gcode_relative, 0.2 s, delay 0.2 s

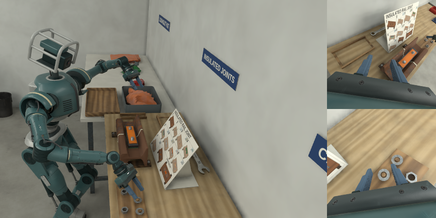R 651 -369 69, 69 -15 -70, -22 -98 0, 52. L 440 310 320, 68 -32 -66, -43 -90 0, 50. Base. Camera 890 -1323 1018, -15 88 -45, 97 21 9

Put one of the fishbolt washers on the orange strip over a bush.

T1 G91 G1 X0.2 Y1.0 Z-8.0 A0.0 B0.0 C-0.5 S51.6
